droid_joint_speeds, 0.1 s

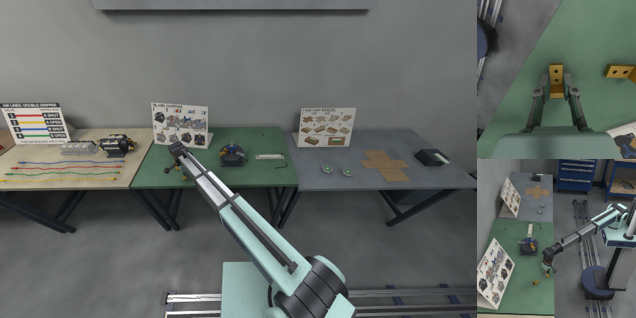R joints -39 85 156 156 0 -84 88, 648 484 20, 0 0 -100, 76 65 0, 22. Torso joints 691. Base. Head -1 47. Camera 35 169 821, 68 -1 -73, -2 -100 0

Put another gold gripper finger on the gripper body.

[0.02, 0.13, -0.008, -0.009, 0.00, -0.12, -0.06, 0.87, 0.000, 0.000, 0.000, 0.00, 0.00, 0.00]
